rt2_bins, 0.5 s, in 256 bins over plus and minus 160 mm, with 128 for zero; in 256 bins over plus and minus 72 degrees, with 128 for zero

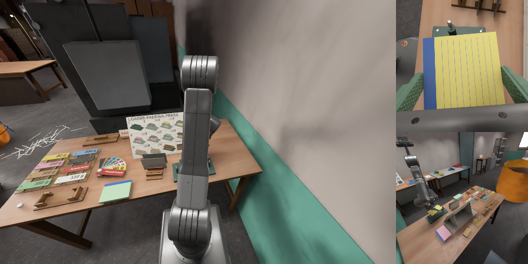R 458 -31 145, -14 52 -84, 97 24 -1, 105. Base. Camera -84 -9 763, 76 -7 -64, -10 -100 0

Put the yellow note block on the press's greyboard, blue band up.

0 128 129 128 128 128 128 30 50 177 117
